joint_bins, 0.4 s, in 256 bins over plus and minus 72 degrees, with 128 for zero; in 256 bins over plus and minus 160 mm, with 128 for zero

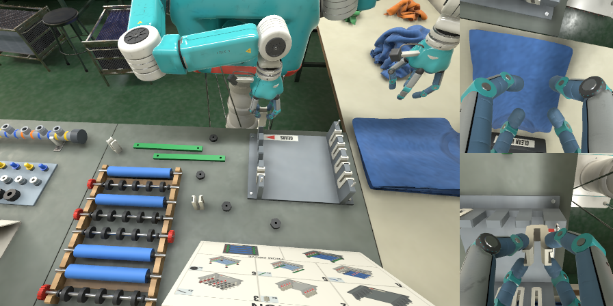R joints 93 10 -65 91 88 -98 -39, 345 81 936, 1 -1 -100, -73 68 -1, 28, tips 0 -20 123, 21 0 123, 0 22 123, -22 0 123. L joints 82 115 -70 128 -69 87 -90, 305 440 1000, 1 0 -100, -54 -84 0, 42, tips 0 27 123, 27 0 123, 0 -28 123, -27 0 123. Torso joints 382. Base. Camera 823 50 1417, -56 -8 -83, -11 99 -3

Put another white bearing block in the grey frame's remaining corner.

127 127 126 127 126 130 128 27 128 128 128 128 128 128 128 128 128 128 128 128 128 128 128 128 128 128 128 84 128 128 128 128 128 128 128 128 128 128 128 128 128 128 128 128
